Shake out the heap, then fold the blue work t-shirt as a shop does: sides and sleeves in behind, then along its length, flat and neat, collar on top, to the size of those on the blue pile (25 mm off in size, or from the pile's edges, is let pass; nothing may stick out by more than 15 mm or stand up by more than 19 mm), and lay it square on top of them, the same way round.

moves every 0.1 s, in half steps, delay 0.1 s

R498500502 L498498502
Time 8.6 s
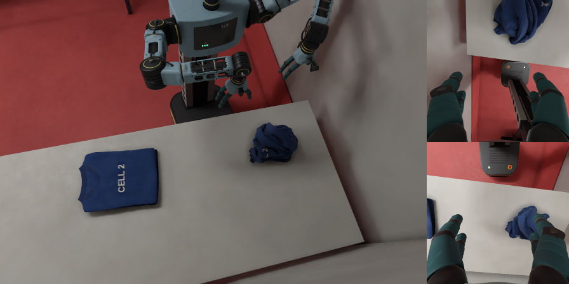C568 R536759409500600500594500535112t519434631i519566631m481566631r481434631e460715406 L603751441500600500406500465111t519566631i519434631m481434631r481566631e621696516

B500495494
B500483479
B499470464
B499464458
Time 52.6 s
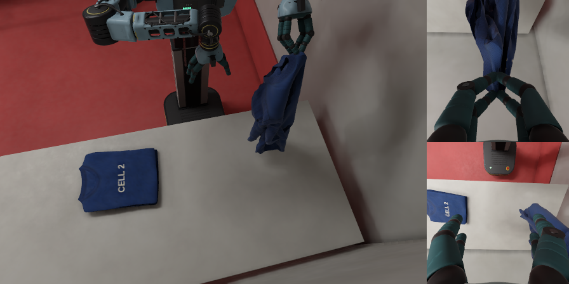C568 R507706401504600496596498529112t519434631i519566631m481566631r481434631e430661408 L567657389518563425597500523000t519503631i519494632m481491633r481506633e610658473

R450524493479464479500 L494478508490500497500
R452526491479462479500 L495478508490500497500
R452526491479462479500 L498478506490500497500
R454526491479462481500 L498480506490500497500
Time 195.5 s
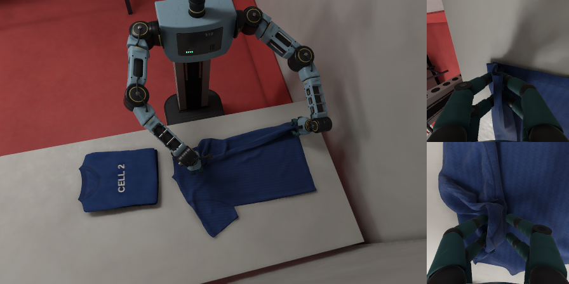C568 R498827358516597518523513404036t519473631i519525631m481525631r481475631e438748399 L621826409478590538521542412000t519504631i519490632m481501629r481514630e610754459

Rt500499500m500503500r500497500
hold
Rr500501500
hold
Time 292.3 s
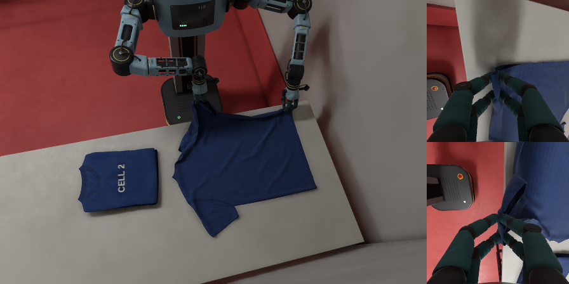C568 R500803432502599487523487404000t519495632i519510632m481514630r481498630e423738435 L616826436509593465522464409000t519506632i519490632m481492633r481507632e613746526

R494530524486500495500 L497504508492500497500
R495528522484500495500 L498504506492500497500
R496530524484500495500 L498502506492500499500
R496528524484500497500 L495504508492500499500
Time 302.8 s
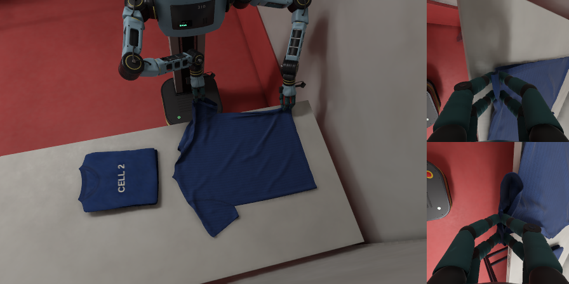C568 R499821445510589456521455413000t518497631i519510633m481514630r481499630e429748436 L615829439512586450520449417000t519506632i519490632m481492632r481508632e613744534

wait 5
L498506504
L498512504
L498518506
L498520506
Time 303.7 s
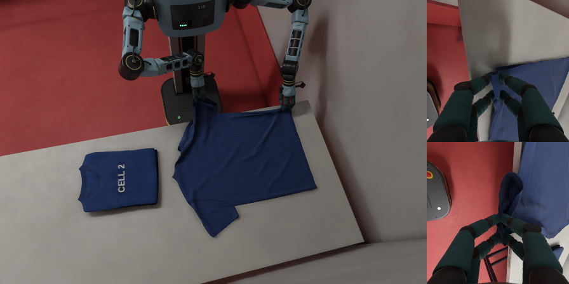C568 R499821445510589456521455413000t518497631i519510633m481514630r481499630e429748436 L615830440512586450519449416000t519506632i519490632m481492632r481507632e613745534

L498514506500498500500
L498508504
hold
hold
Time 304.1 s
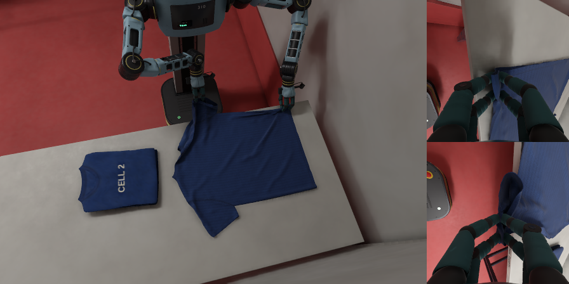C568 R499821445510589456521455413000t518497631i519510633m481514630r481499630e429748436 L615832440512586450520449417000t519506632i519490632m481492632r481507632e613745533

hold
Li500539473r500463472
Lt500482488i500529482m500528481r500473481
Lt500501496i500506494m500505494r500496494
Lt500515499i500489499m500487499r500513499
Lt500517500i500485500m500484500r500516500
Lt500516501i500483501m500483500r500517500
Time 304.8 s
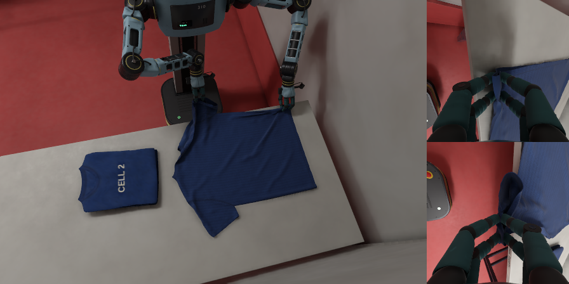C568 R499821445510589456521455413000t518497631i519510633m481514630r481499630e429748436 L615833440512586450520449417004t519511630i519490630m481490630r481510630e613746533

Lt500506500i500492500m500491500r500508500
Lt499500500i500494501m500493501r500502500
Lt500498500i500495501m500494501r500499500
Li500494501
Lm500493501
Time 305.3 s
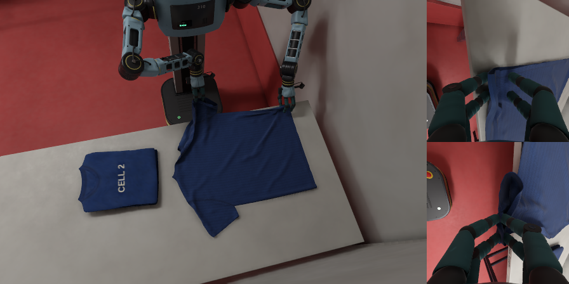C568 R499821445510589456521455413000t518497631i519510633m481514630r481499630e429748436 L615832440512586450520448417028t519523631i519479630m481479630r481524631e613745533

Li500494502m500493502
Li500494502m500493502
Li500493502m500493502
Lm500493502
L498504504i500493502
Lm500492502
Li500492502
Lm500492502
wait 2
L495494510i500491502m500491502
L495482516
L493470520
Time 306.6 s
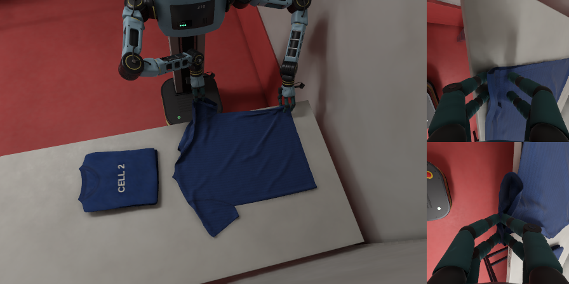C568 R499821445510589456521455413000t518497631i519510633m481514630r481499630e429748436 L615832440512586450520448417029t519523631i519478631m481477631r481524631e613745533

L493464522
L489460517i500503499m500503499
R496500502500498498500 L489460513500500502500i500506498m500506498
R494500500500496494500 L486460501507502512500
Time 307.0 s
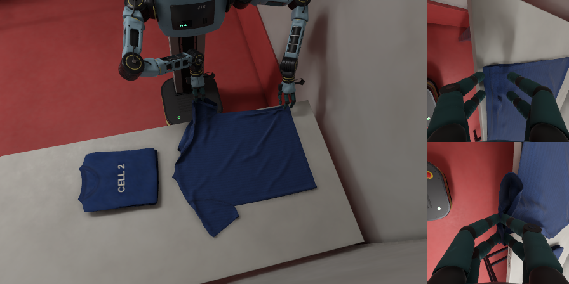C568 R499821445510589456521455413000t518497631i519510633m481514630r481499630e429748436 L614827443512586450520449417036t519523631i519471633m481470632r481524631e613743538

R494502500501494490500 L485460491513502523500i500504499m500504499
R494502498503494486500 L479460481518504533500
R492502497503492484500 L476460474522504537500
R492502497503492484500 L474458470522504539500
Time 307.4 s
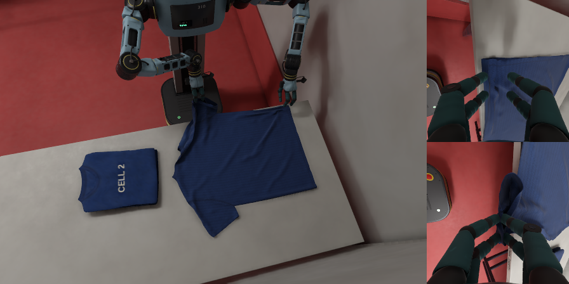C568 R499822445515589457521455413000t518497631i519510633m481514630r481499630e426748436 L612821443504589455524455414030t519523631i519476631m481476631r481524631e613741538

R492502497503490484500 L472458470522504539500
R492502499503492482500 L472460468522504539500
R492502497503492482500 L472460468522506539500
R492502497503492482500 L474460468522506539500
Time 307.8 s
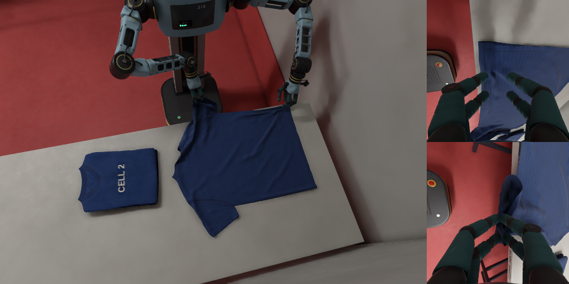C568 R498822444525588460521454413000t518497631i519510633m481514630r481499630e419748437 L608815438484593466531472409030t519523631i519477631m481476631r481523631e614743531

R492502497503490484500t500525484 L472460468522504539500
R492502499501490484500e461496510 L466464466522504539500
R494502500501492484500 L458470463520502537500
R496502500501494488500 L441478458514496529500e484508437
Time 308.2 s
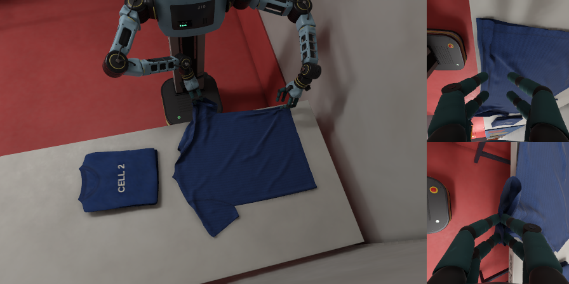C568 R497822443534586462521454414000t518497631i519510632m481514630r481499630e412748438 L603809433463590478532490406030t519523631i519477631m481476631r481524631e613746520

R496500500 L423486453507486518500
L405496448499480512500
L393500443495476508500
L388504441496474506500
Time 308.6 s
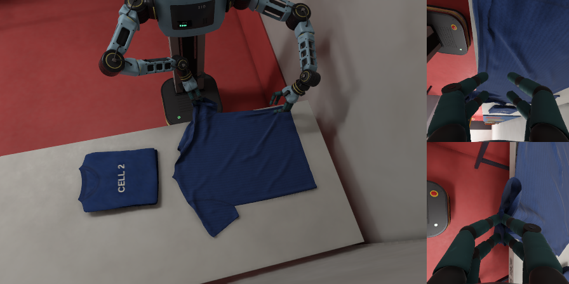C568 R497823443539584464521453414000t518498630i519510632m481514630r481499630e409748439 L593807425452586480538500407030t519523631i519477631m481476631r481524631e610747512

L384506440496472506500
L382508440496472506500
L382508438494472508500
L382506438494474508500
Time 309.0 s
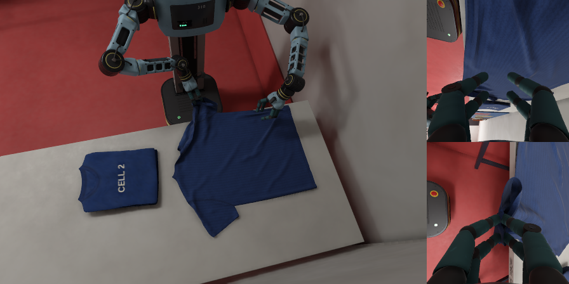C568 R497823443539584464521453414000t518498630i519510632m481514630r481499630e409748439 L575808416453584472550500414030t519523631i519477631m481476631r481523631e608749506

R498500502 L382506438494474506500
L382506440494474506500
L382508440494472506500e460506435
L383510442494472508500
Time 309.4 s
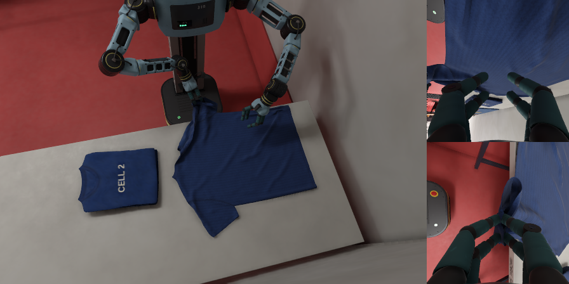C568 R497823443539584464521453414000t518498630i519510632m481514630r481499630e409748439 L557809405455582464562500422030t519523631i519477631m481476631r481523631e604751498

L387512445494474506500
L397516451496482504500
L405524458
L412528464498494502500
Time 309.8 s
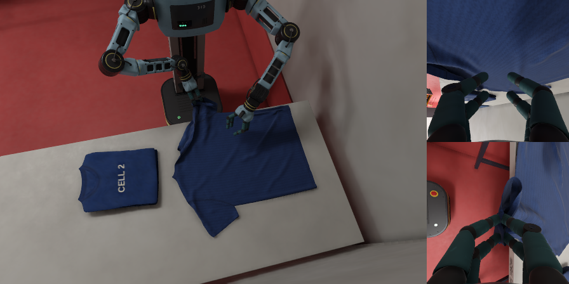C568 R497823443539584464521453414000t518498630i519510632m481514630r481499630e409748439 L540812396458579456572500431030t519523631i519477631m481476631r481523631e596752487

L418534469
L422536473
L424538473
L424538473
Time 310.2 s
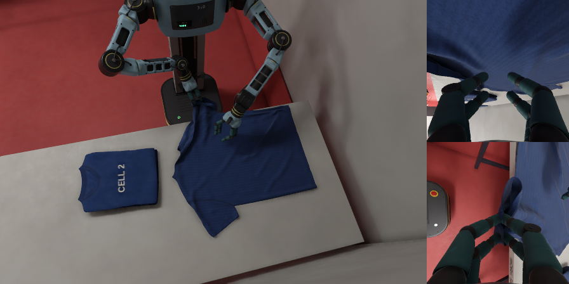C568 R497823443539584464521453414000t518498630i519510632m481514630r481499630e409748439 L527817390458579455574501432030t519523631i519477631m481476631r481523631e587755479

L424538473
L424538473
L429536475
L449526483
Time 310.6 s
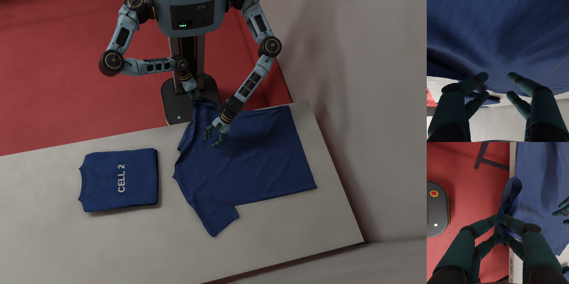C568 R497823443539584464521453414000t518498630i519510632m481514630r481499630e409748439 L515823385458579455574501432030t519523631i519477631m481476631r481523631e576759473

L470516492
hold
hold
hold
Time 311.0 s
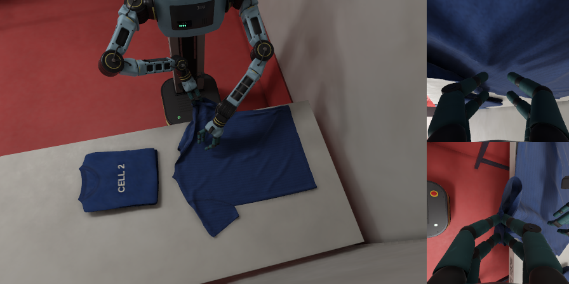C568 R497823443540584464521453414000t518498630i519510632m481514630r481499630e409748439 L508826383458579455574501433030t519523631i519477631m481476631r481523631e570761471

hold
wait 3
R502500502 L502498504
hold
hold
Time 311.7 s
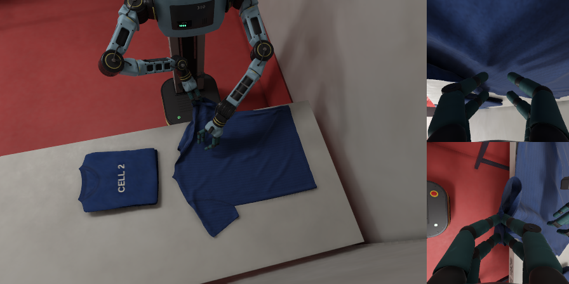C568 R497823443540584464521453414000t518498630i519510632m481514630r481499630e409748439 L508826383458579455574500433030t519523631i519477631m481476631r481523631e569761471

hold
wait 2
L492502499
L482506495
L474508492
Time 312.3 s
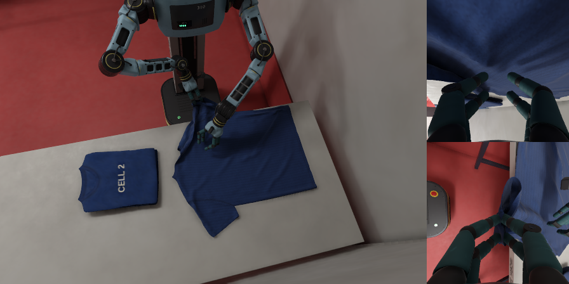C568 R497823443540584464521453414000t518498630i519510632m481514630r481499630e409748439 L508827383458579455574500433030t519523631i519477631m481476631r481523631e569761471

R500498502 L473508490
L470508492
L472508494
L472506496
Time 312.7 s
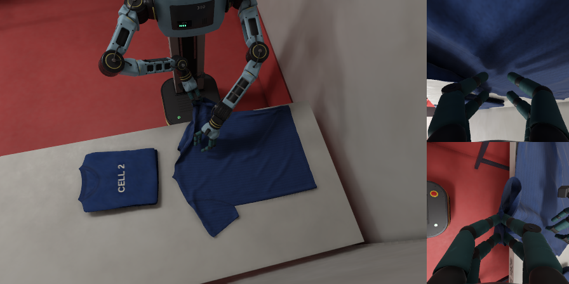C568 R497823443540584464521453414000t518498630i519510632m481514630r481499630e409748439 L503828381458579455574501433030t519523631i519477631m481476631r481523631e564762469

L470504500
L472502502
L470500504
L472498504
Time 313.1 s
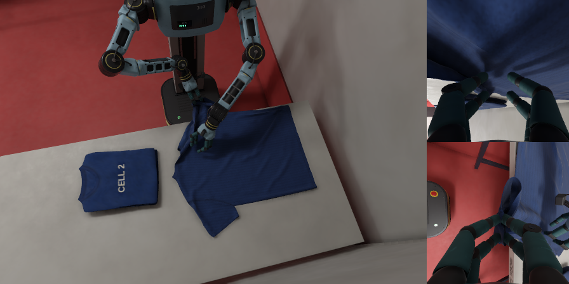C568 R497823443540584464521453414000t518498630i519510632m481514630r481499630e409748439 L499829380458579455574500433030t519523631i519477631m481476631r481523631e560763468

L472498506
L472496506
L472496506
L472494506
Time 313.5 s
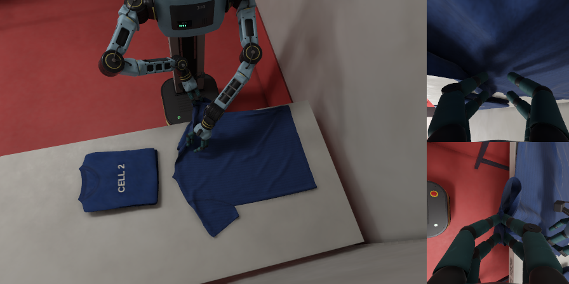C568 R497823443540584464521453414000t518498630i519510632m481514630r481499630e409748439 L494829381458579455574500433030t519523631i519477631m481476631r481523631e557763468

L474492506
L472488506
L471486508
L473486508
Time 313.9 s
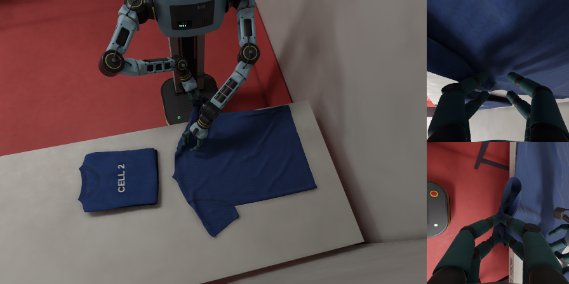C568 R497823443540584464521453414000t518498630i519510632m481514630r481499630e409748439 L490828381458579455574500433030t519523631i519477631m481476631r481523631e554762467

L473486508
L472488506
L472490506
L474492506
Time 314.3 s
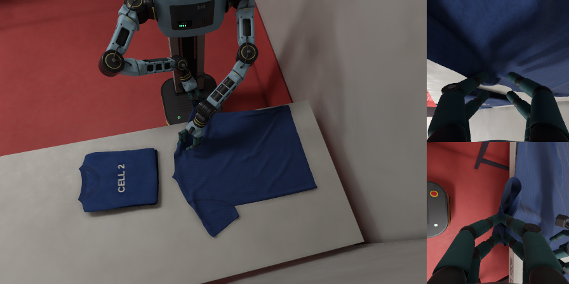C568 R497823443540584464521453414000t518498630i519510632m481514630r481499630e409748439 L485826382458579455574500433030t519523631i519477631m481476631r481523631e552761467

L473494508
L471494508
L471496508
L472498506
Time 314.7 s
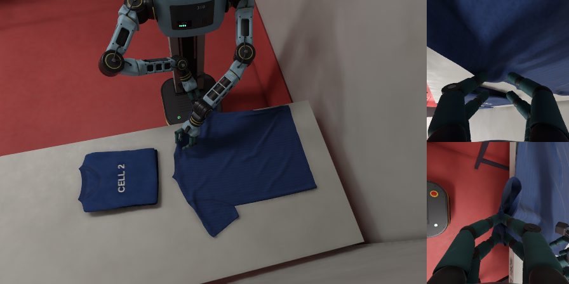C568 R497823443540584464521453414000t518498630i519510632m481514630r481499630e409748439 L481826383458579455574500433030t519523631i519477631m481476631r481523631e549761466

L470502506
L470506506
L467508508
L470508506
